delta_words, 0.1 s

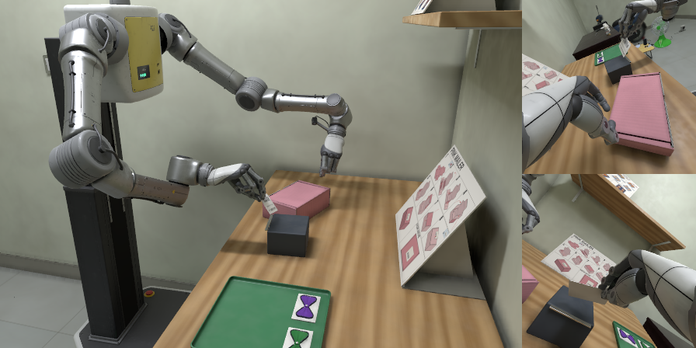R -9 463 1071, 69 71 -15, 69 -71 -16, 0, tips 18 44 134, 29 53 135, 9 56 135, -11 45 62. L 208 509 1361, -24 97 -3, 10 5 99, 10, tips 17 -32 122, 18 -69 123, 7 -47 80, -11 -44 71. Base. Camera 1430, 0 35 94, 100 1 0

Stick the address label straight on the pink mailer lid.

R right 5 up 6 away 9 tipaway 1 cw 1t504534482i491485492m495485491r500500499 L right 0 close 1t500500500i500500500m500500500r500500500 B500500500
